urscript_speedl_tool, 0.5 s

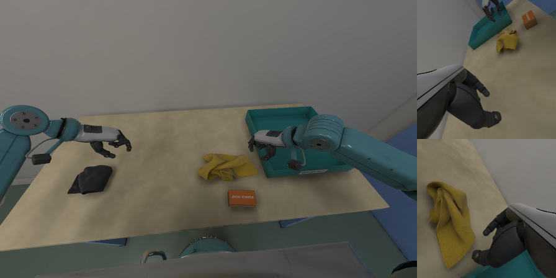R 184 436 289, -1 100 2, -67 -2 74, 21, tips 15 22 124, 15 72 125, 6 44 74. L -311 407 276, 3 100 2, -87 3 -50, 22, tips 15 -21 124, 15 -73 125, 6 -43 74. Base. Head -5 51. Camera 1345, 0 77 63, 100 0 0

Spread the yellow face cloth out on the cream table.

speedl(in_tool([0.012, -0.003, 0.075, -0.01, 0.00, 0.56]), a=5) # right
rq_move(198) # right
set_thumb([0.000, 0.000, 0.000]) # right
set_index([0.000, 0.000, 0.000]) # right
set_middle([0.000, 0.000, 0.000]) # right
speedl(in_tool([0.000, 0.000, 0.000, 0.00, 0.00, 0.00]), a=5) # left
rq_move(195) # left
set_thumb([0.000, 0.000, 0.000]) # left
set_index([0.000, 0.000, 0.000]) # left
set_middle([0.000, 0.000, 0.000]) # left
set_base([0.000, 0.000, 0.000])
set_head([0.00, 0.00])
